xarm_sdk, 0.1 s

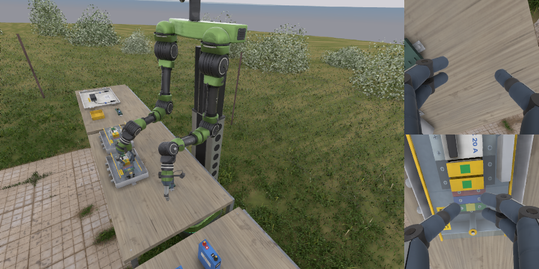R 519 -51 981, -1 0 -100, -99 14 1, 26, tips 0 -23 146, 12 20 146, -12 20 147. L 463 339 1008, -1 0 -100, 67 74 -1, 61, tips 0 40 146, 12 -38 147, -12 -39 147. Base. Camera 814 943 1800, -58 -62 -54, -75 66 4
right.set_servo_cartesian([518.7, -50.6, 981.4, 179.3, -0.2, -98.3])
right.set_gripper_position(176)
right.move_thumb(0.0, -23.1, 145.6)
right.move_index(11.5, 19.8, 146.1)
right.move_middle(-11.5, 20.4, 146.9)
left.set_servo_cartesian([463.2, 338.9, 1007.6, -179.6, -0.5, 137.7])
left.set_gripper_position(409)
left.move_thumb(0.0, 39.6, 145.7)
left.move_index(11.5, -37.8, 146.7)
left.move_middle(-11.5, -38.7, 146.8)
base.move(0.0, 0.0, 0.0)

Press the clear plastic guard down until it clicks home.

right.set_servo_cartesian([523.7, -46.1, 965.6, 180.0, 0.0, -98.1])
right.set_gripper_position(166)
right.move_thumb(0.0, -22.2, 145.4)
right.move_index(11.5, 19.9, 146.1)
right.move_middle(-11.5, 20.3, 147.0)
left.set_servo_cartesian([462.7, 338.4, 1007.7, -179.6, -0.4, 137.7])
left.set_gripper_position(412)
left.move_index(11.5, -37.3, 146.9)
left.move_middle(-11.5, -38.3, 146.8)
base.move(-0.2, 0.0, 0.0)
